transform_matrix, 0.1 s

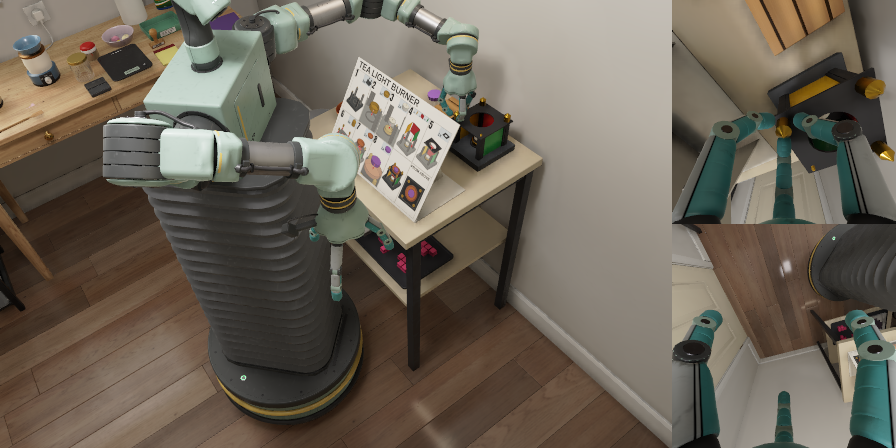R 389 -346 391, 0 0 -100, 0 100 0, 142, tips 0 -82 147, 71 41 147, -71 41 147. L 537 412 131, 0 0 -100, 67 74 0, 25, tips 0 21 146, 17 -10 147, -18 -10 146. Base. Camera 599 -975 1235, -22 63 -75, 97 22 -10
right matrix: -1.000 0.000 -0.003 0.389 0.000 1.000 0.001 -0.346 0.003 0.001 -1.000 0.391; gripper: 0.142; thumb: 0.000 -0.082 0.147; index: 0.071 0.041 0.147; middle: -0.071 0.041 0.147
left matrix: -0.742 0.670 -0.004 0.537 0.670 0.742 0.001 0.412 0.003 -0.002 -1.000 0.131; gripper: 0.025; thumb: 0.000 0.021 0.146; index: 0.017 -0.010 0.147; middle: -0.018 -0.010 0.146
base: 0.000 0.000 0.000

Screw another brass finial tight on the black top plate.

right matrix: -1.000 0.000 -0.001 0.389 0.000 1.000 0.000 -0.346 0.001 0.000 -1.000 0.392
left matrix: -0.998 0.057 -0.004 0.537 0.057 0.998 -0.002 0.412 0.004 -0.002 -1.000 0.131; index: 0.017 -0.010 0.146
